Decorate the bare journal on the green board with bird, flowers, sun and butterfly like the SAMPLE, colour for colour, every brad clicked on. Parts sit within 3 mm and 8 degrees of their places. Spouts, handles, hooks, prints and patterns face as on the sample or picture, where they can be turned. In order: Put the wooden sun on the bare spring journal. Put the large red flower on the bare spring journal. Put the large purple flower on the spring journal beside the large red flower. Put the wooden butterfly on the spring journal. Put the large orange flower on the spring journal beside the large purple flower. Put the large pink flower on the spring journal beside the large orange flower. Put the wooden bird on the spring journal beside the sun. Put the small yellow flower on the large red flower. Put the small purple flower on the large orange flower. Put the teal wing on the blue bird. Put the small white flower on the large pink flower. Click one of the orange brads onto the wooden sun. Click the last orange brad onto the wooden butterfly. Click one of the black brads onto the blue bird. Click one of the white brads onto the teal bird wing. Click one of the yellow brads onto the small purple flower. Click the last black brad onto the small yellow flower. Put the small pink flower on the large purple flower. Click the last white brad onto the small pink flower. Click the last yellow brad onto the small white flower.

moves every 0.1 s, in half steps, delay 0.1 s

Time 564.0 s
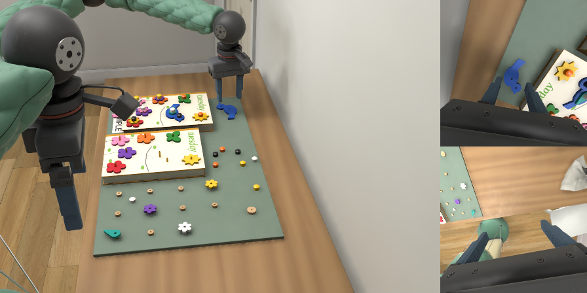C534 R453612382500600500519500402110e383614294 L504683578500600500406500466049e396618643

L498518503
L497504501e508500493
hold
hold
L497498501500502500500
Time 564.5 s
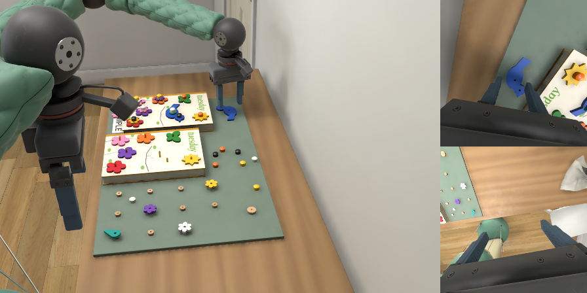C534 R452612382500600500519500402110e383614294 L505687578500600500406500466049e396619643

hold
hold
hold
L497490494
L496478482
L495462463500498500500
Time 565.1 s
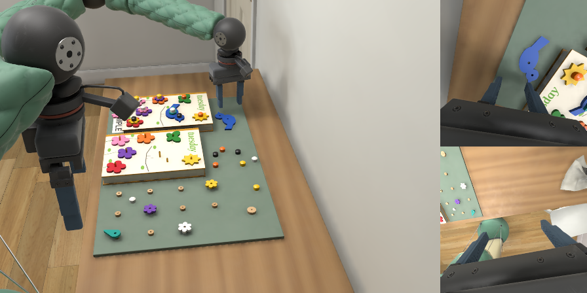C534 R453612382500600500519500402110e383614294 L505686577500600500406500467049e396619643

L492452448
L493458446498498499500
L494476458e523490479
L495496476
L495504488
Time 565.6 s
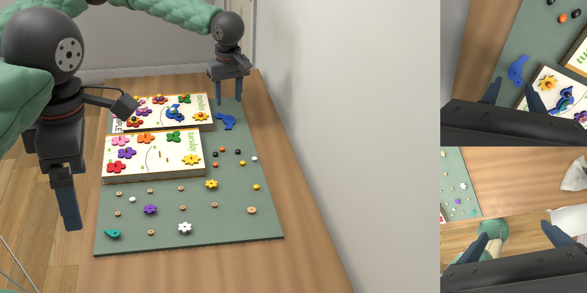C534 R453612382500600500519500402110e383614294 L503678566500600500406500465049e399615639

hold
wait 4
L499498502
hold
hold
L501530498500510500500
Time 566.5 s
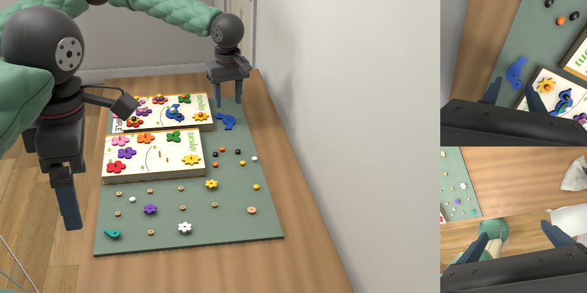C534 R453612382500600500519500402110e383614294 L503679565500600500406500465049e400615639

L502558497500516500500
L501560498500514500500
L500536500500506500500e514516492
L499520502
L497514501
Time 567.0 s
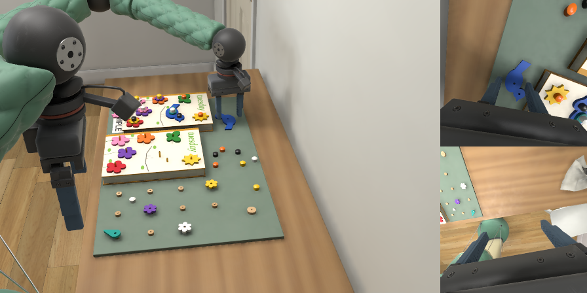C534 R453612383500600500519500402110e383613294 L504690565500600500404500473049e402620639

L497510501
L499506502
hold
hold
L497498501500500500476
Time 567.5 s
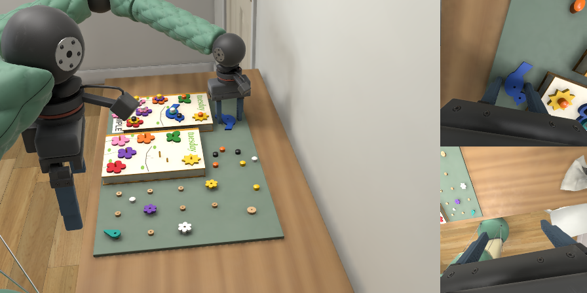C534 R453612382500600500519500402110e383613294 L504692565500600500404500473048e402621638

hold
hold
hold
L496492503
L496480503
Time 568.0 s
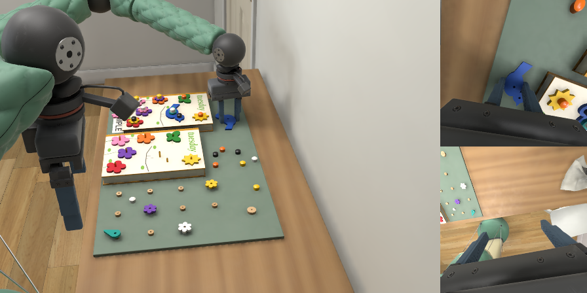C534 R453612382500600500519500402110e383613294 L504692564500600500404500473035e402621638

L497458501
L497436498500498500500
L494432494500490500500e503472490
L488446489500478500500
L483470481500468500500
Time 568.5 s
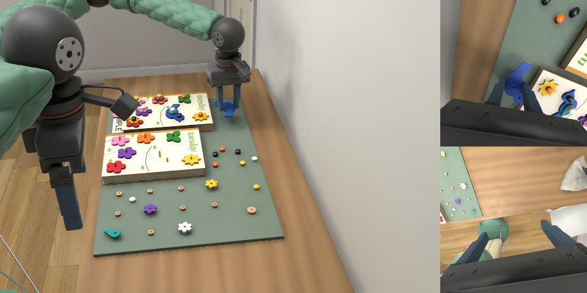C534 R453612382500600500519500402110e383614294 L504682564500600500404500471035e401617638

L479484477500462500500
L477496476500460500500
L476498477500460500500e506494494
L477496476500458500500e507492492
L477496476498458499500e507492492
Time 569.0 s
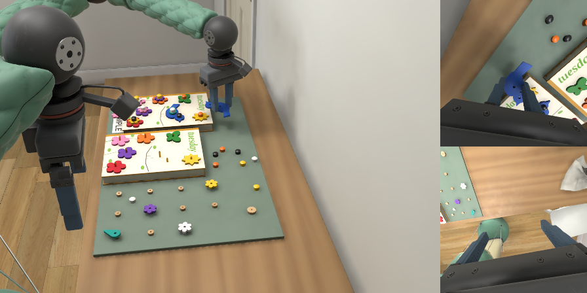C534 R453612382500600500519500402110e383614294 L499678558500600500418500442035e401613638

L477498476498460499500
L479498477499460502500
L477498476499460502500
L477498476500458500500
L477498476500460500500e507492492
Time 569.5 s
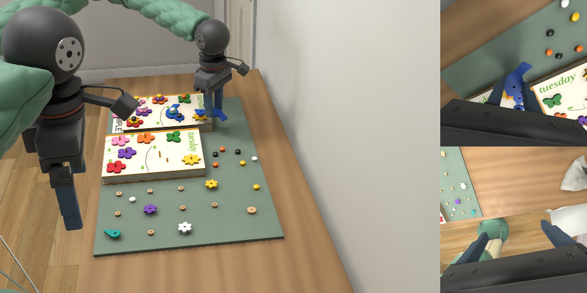C534 R453612382500600500519500402110e383613294 L493678551500600500448500414035e401611637

L477498476500460500500e508490490
L477496476500460500500e508490490
L477496476500460500500
L479496477500460500500
L479498477500460500500
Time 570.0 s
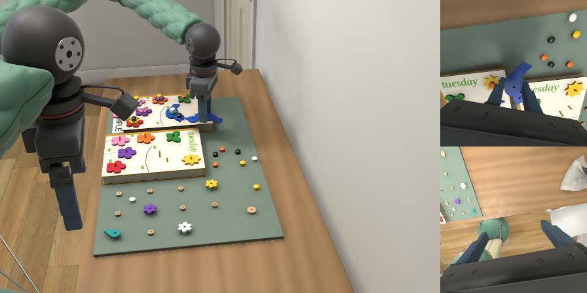C534 R453612382500600500519500402110e383613294 L488678545500600500482500402035e401608636

L477498476500458500500
L477498476500458500500e512492486
L477498476498460499500e510488487
L477496476498460499500
L477496476500460500500
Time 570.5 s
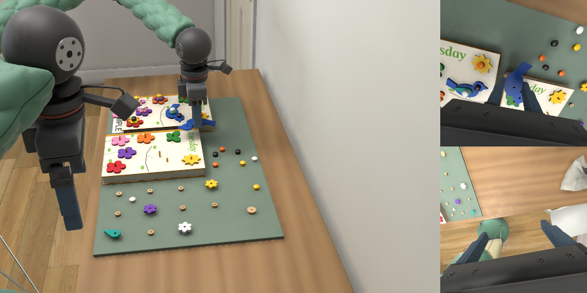C534 R453612382500600500519500402110e383613294 L483678539500600500515500401035e402605634

L477498476500460500500
L479498477500458500500
L479496477500458500500e512492486
L477496476500460500500e511486483
L477496476500460500500e511486483
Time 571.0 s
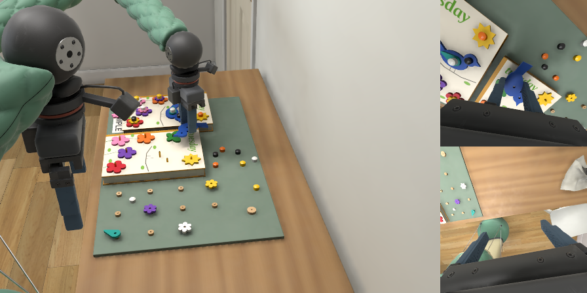C534 R453612382500600500519500402110e383613294 L478678532500600500550500413035e403602632

L477498476497460501500e510490485
L477498476498460499500e513494484
L476498477500460500500e513492484
L477496476500460500500e514492483
L477496476500458500500e512488482
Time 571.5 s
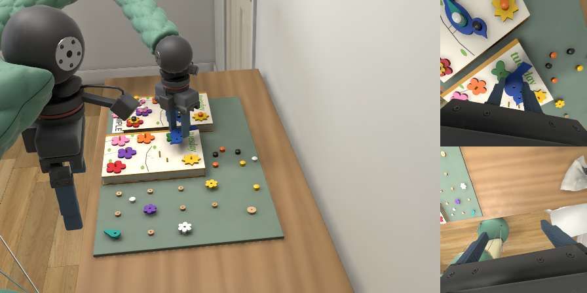C534 R453612382500600500519500402110e383613294 L472678526500600500577500436035e404598630

L477498476500458500500e512490482
L477498476500458500500e512490482
L477498476500460500500e512488482
L477496476498460499500
L479496477498460499500
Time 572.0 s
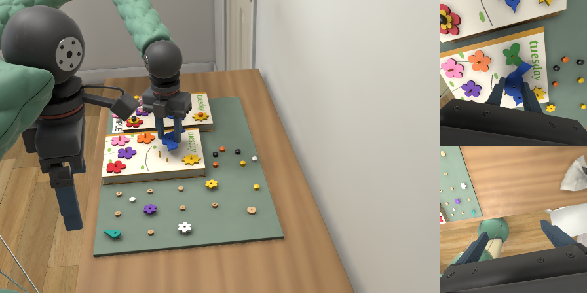C534 R453612382500600500519500402110e383613294 L466678519500600500596500472035e405594626

L479498477500460500500
L477498476500460500500
L479498479500464500500e512486479
L482498483500470500500e511488481
L488502489500480500500e512496486
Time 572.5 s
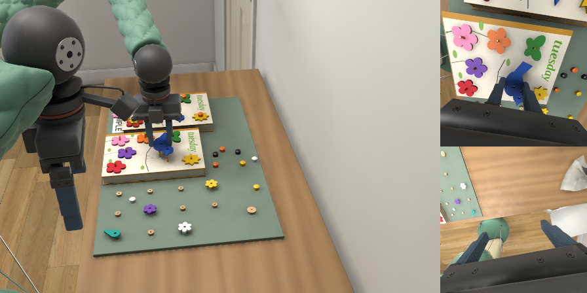C534 R453612382500600500519500402110e383613294 L461678513500600500600500506035e407590622

L492508493500488500500e514508492
L496510500e511508492
hold
L497498501
hold
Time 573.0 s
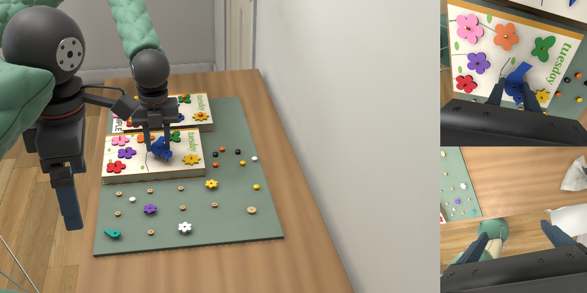C534 R453612382500600500519500402110e383613294 L460680511500600500599500514035e407589620

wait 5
L499498502
L499502502
L498504503
L496508503
L497508501
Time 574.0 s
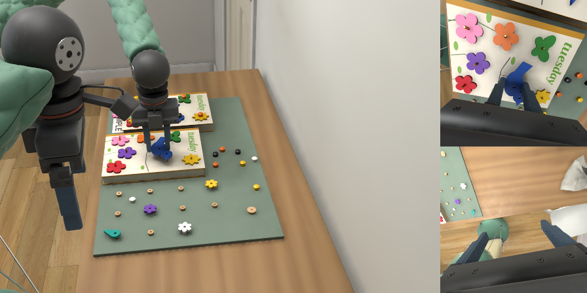C534 R453612382500600500519500402110e383613294 L460681511500600500599500513035e408589620

L497510501
L499510502
L499510502
L499510502
L497510501
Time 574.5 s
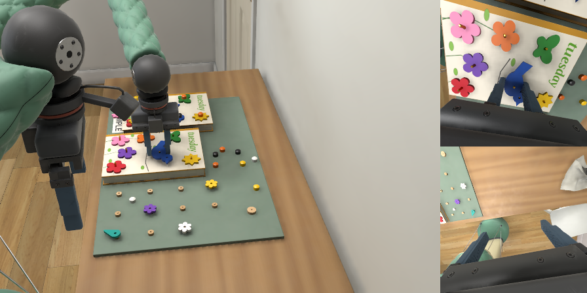C534 R453612382500600500519500402110e383613294 L460684511500600500599500513035e409591620

L497506501
hold
hold
L497498501500500500510
hold
